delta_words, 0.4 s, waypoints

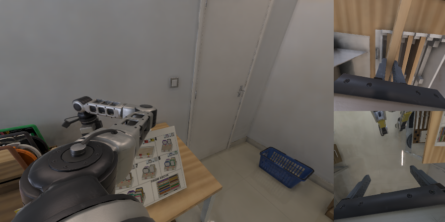R 295 158 -20, 0 100 0, -57 0 82, 110. L -364 388 454, 0 100 0, -29 0 96, 18. Base. Head 55 25. Camera 562, 0 42 91, 100 0 0

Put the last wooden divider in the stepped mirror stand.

R right 0 L right 38 up 22 away 143 ccw 7 tipleft 1 close 18 B501500500
